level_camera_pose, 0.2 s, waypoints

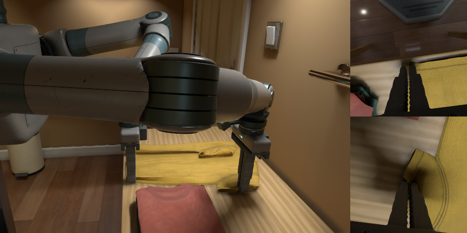R 203 417 604, 0 100 -1, -17 0 98, 5. L -114 419 637, 0 100 0, -17 0 99, 4. Base. Camera 1215, 1 34 94, 100 -3 0
R551604401500600499483500598005 L472605409500600500483500599004 B500500500

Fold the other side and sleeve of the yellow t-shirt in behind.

R550601403500600500482500598006 L472604410500600500483500599006
